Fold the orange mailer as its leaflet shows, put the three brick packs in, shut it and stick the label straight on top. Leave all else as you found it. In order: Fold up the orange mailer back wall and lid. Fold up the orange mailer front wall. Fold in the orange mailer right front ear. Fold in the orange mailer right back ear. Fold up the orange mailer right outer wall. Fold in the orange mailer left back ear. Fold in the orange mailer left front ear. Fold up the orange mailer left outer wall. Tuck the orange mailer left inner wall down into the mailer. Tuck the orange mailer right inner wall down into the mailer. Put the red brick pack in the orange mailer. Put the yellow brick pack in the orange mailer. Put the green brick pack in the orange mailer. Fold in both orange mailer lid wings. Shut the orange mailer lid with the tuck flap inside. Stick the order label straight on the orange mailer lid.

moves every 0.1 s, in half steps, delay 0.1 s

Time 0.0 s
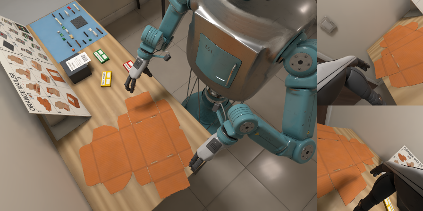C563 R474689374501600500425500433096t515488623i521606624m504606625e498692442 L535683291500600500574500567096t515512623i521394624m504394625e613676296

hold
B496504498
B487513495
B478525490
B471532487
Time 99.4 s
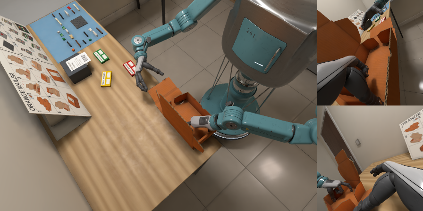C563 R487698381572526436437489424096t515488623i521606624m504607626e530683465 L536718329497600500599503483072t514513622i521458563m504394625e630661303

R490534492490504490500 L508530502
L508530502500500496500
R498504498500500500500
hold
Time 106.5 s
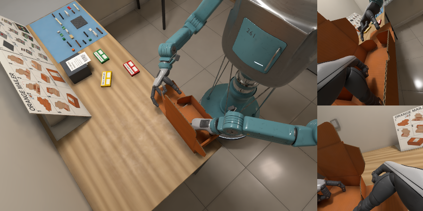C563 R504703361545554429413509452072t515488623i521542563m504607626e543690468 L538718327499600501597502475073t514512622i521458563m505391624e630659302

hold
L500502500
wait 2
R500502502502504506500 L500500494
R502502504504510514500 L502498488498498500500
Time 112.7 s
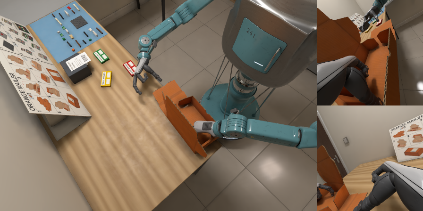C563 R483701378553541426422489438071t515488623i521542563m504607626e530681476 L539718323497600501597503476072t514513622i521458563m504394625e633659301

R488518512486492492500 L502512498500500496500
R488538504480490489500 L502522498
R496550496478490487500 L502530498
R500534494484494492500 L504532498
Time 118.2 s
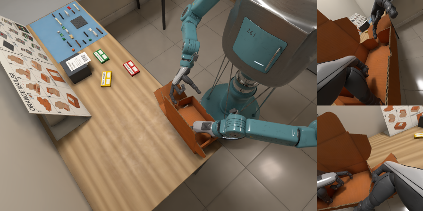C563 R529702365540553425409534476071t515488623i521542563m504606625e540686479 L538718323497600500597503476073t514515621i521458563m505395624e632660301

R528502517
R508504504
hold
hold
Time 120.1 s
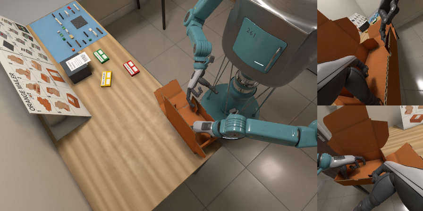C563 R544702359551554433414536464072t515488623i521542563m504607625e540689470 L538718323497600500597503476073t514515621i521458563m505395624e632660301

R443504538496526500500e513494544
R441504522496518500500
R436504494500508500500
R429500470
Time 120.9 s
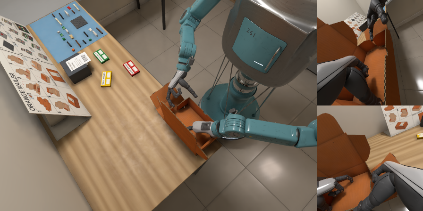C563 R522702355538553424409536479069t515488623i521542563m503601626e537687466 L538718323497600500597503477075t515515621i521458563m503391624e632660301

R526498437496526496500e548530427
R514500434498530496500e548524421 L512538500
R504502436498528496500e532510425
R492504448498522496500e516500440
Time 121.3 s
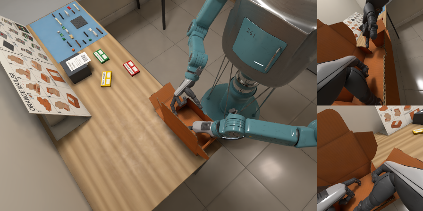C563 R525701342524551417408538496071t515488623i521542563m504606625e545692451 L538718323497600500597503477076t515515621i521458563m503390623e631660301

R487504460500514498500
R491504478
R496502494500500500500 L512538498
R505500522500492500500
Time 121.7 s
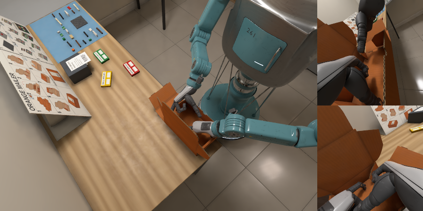C563 R523702336519550416408539502071t515488623i521542563m504606625e546691445 L538718323497600500597503477076t515515621i521458563m503390623e632660301

R513500546500482502500
R506500560502474504500
R494502562502470506500e450478583
R476504561502470506500
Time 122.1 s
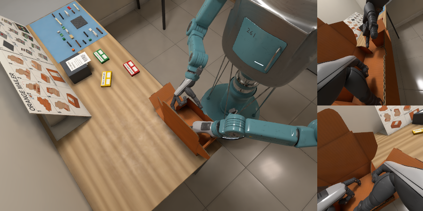C563 R525701349532552420408536487071t515488623i521542563m504606625e540690460 L538718323497600500597503477076t515515621i521458563m503390623e631660301

R466504555502474504500
R473502533
R488500510500494500500
R498502498
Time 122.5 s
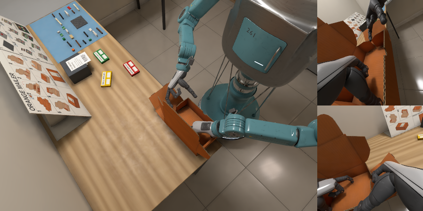C563 R521702357540553425409534476071t515488623i521542563m504606625e533685469 L538718323497600500597503477076t515515621i521458563m503390623e632660301

hold
R496498498
R482476503
R464456511500500502500
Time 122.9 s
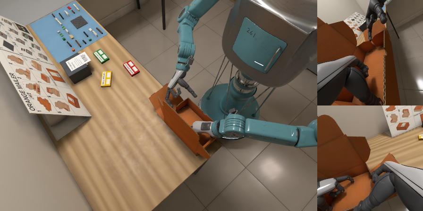C563 R519699357540553425409534476071t515488623i521542563m504606625e531683470 L538718323497600500597503477076t515515621i521458563m503390623e631660301

R438460514494494510500
R415476517487486518500
R401488519483482522500
R399494523483482522500
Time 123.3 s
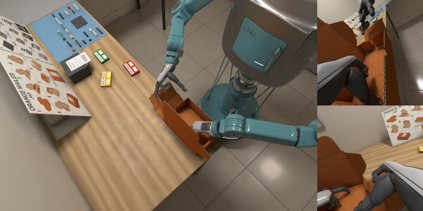C563 R503693361541551424409522465071t515488623i521542563m504606625e523675476 L538718323497600500597503477076t515515621i521458563m503390623e632660301

R409500527483482522500
R423504532483482522500
R439506530485484520500
R447508526487488518500e488476514
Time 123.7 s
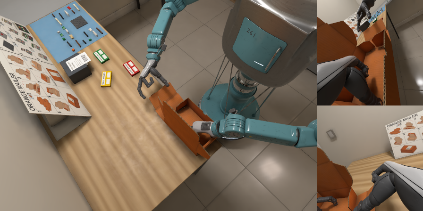C563 R487693368543549424412503452071t515488623i521542563m504606625e515664483 L538718323497600500597503477076t515515621i521458563m503390623e632660301

R451514517487488518500e510518492
R452524503485484520500e529556461
R458540493483484522500e538572435
R466560485483484520500
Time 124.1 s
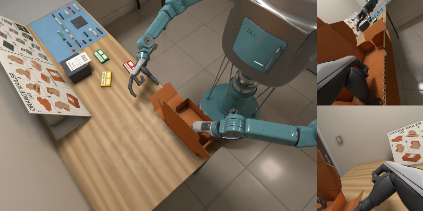C563 R478696370544547424417488445071t515488623i521542563m504606625e518668479 L538718323497600500597503477076t515515621i521458563m503390623e632660301

R487568476488488516500
R513562464494492512500
R523544467498496508500
R513522480
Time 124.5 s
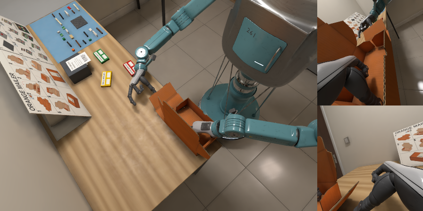C563 R478709364546545423424475440071t515488623i521542563m504606625e525680462 L538718323497600500597503477076t515515621i521458563m503390623e631659301

R502508494
hold
hold
hold
R507514474
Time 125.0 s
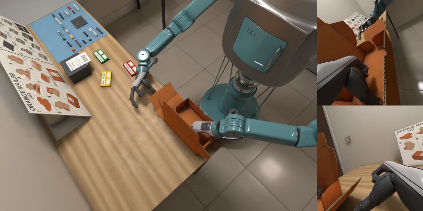C563 R479710364546545423424475440071t515488623i521542563m504606625e526680461 L538718323497600500597503477076t515515621i521458563m503390623e631659301

R515524450502500498500
R522522445502500496500
R523516455502500496500
R521510463502500496500
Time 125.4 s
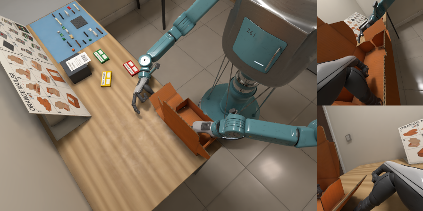C563 R482713355546545424424476440071t515488623i521542563m504606625e527682454 L538718323497600500597503477076t515515621i521458563m503390623e631659301

R521504471502498494500
R523494481504494486500
R524488489507490478500
R526488493509488476500
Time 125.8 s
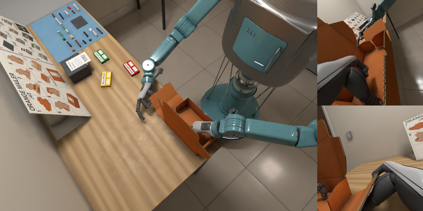C563 R487713350550544425424481438071t515488623i521542563m504606625e527681452 L538718323497600500597503477076t515515621i521458563m503390623e631659301

R524490493507488480500
R514494492504494488500
R504500496502498494500
hold
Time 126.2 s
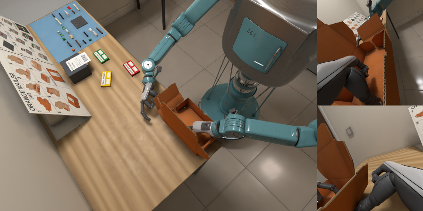C563 R492711349561539431427495432071t514488623i521542563m504606625e524679453 L538718323497600500597503477076t515515621i521458563m503390623e632659301

hold
R510494496502496488500e490492508
R524486497505494474500
R524484493511492472500
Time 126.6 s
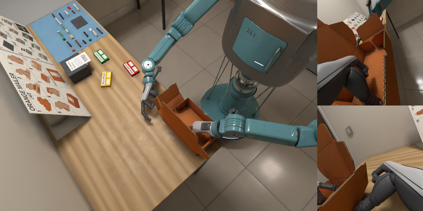C563 R494709349565536433428500430071t514488623i521542563m504606625e523678454 L538718323497600500597503477076t515515621i521458563m503390623e632660301

R518484489519490475500
R514484486521490475500
R516486484521490475500
R527486481519494475500
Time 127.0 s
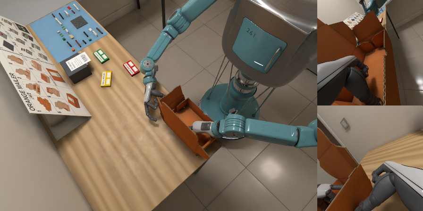C563 R499706348576530442435523427071t511488623i521542563m504606625e518673451 L538718323497600500597503477076t515515621i521458563m503390623e632660301

R535486479517500476500
R526490485510502484500
R512492488
hold
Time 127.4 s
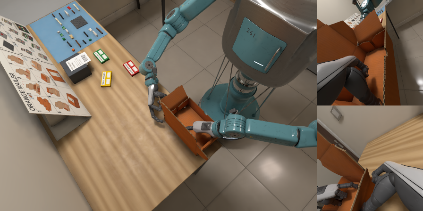C563 R504704346580526446440537429068t503491622i521542563m504606625e516672451 L538718323496600500597504476076t513516621i521458563m505391623e632660301

hold
R492498508490508506500
R479500525480516513500
R477502533477520517500
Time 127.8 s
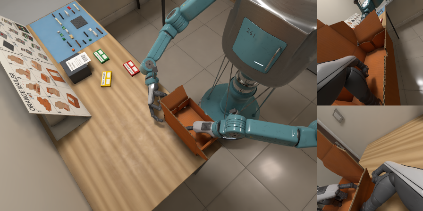C563 R503703348578525443437531429069t506490622i521542563m504606625e517673452 L538718323497600500597503476077t513516621i521458563m505392623e632660301

R479502531477520519500
R483502526479520519500
R487500522481520521500
R489494520481520521500
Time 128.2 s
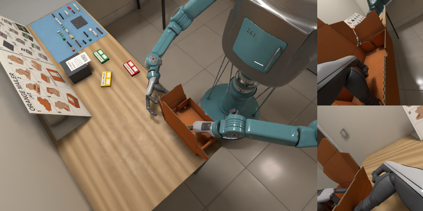C563 R499703354563525427423507436070t515489623i521542563m504606625e525680464 L538718323497600500597503476076t513516621i521458563m505391623e632660301

R493488518481518521500
R496484516481518521500
R498482514481518521500
R502484510481518523500
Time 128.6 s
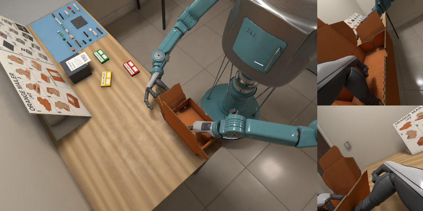C563 R497699358550524417417488446071t515488623i521542563m504606625e532684468 L538718323497600500597503476076t513516621i521458563m505391623e632660301

R506484508481516523500
R510482510479510523500
R514480512481502525500
R518478513481496527500
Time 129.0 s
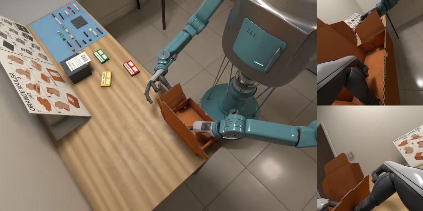C563 R499694361538519409417463458071t515488623i521542563m504606625e548692467 L538718323497600500597503476076t513516621i521458563m505391623e632660301

R520480515481496529500e535512483
R518484515481496527500
R516488510481494525500
R512494500488482516500
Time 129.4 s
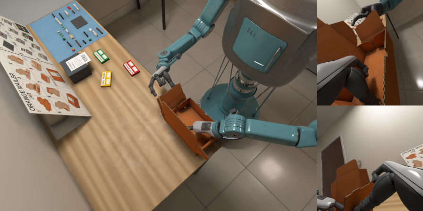C563 R503690364537514408427443461071t515488623i521542563m504606625e553694464 L538718323497600500597503476076t513516621i521458563m505391623e632660301

R508496492496470506500
R508498488500466502500
R508500486500466502500
R506500484500468500500
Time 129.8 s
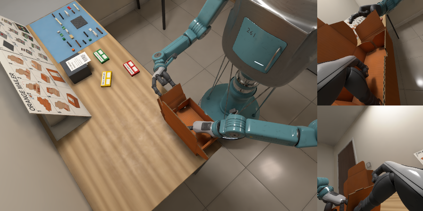C563 R506689363555513417440437450071t515488623i521542563m504606625e548693460 L538718323497600500597503476076t513516621i521458563m505391623e632660301

R499500482500472500500
R485502472502478498500
R473502463504486498500
R479500473502492498500
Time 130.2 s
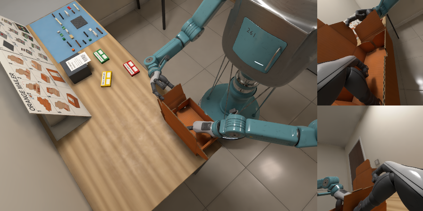C563 R506689359569513429450438440072t515487623i521542563m504606625e537688452 L538718323497600500597503476076t513516621i521458563m505391623e632660301

R490502488
hold
hold
R504500492506514496500
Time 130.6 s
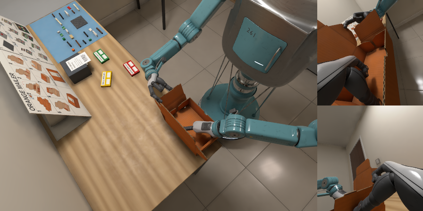C563 R504689357571513431451438439072t515487623i521542563m505606626e533685447 L538718323497600500597503476076t513516621i521458563m505391623e632660301

R510498490508528492500
R512498490506536492500e559534546
R510498490504536492500
R506500494502536492500
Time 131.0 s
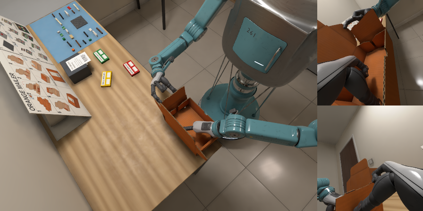C563 R506688355554514417435444449071t515488623i521542563m505606626e544692456 L538718323497600500597503476076t513516621i521458563m505391623e632660301

R502502498502536494500
R494504502502536494500
R486506504502536492500
R484510502504534488500
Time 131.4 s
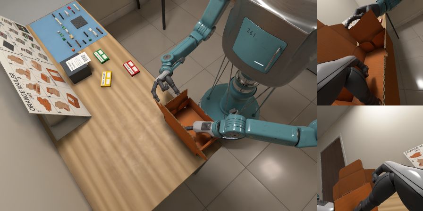C563 R505688356531513406421448467071t515487623i521542563m505605626e557695459 L538718323497600500597503476076t513516621i521458563m505391623e632660301

R486512500506528486500
R490514496509514478500
R490516492511502470500
R490516492509498472500
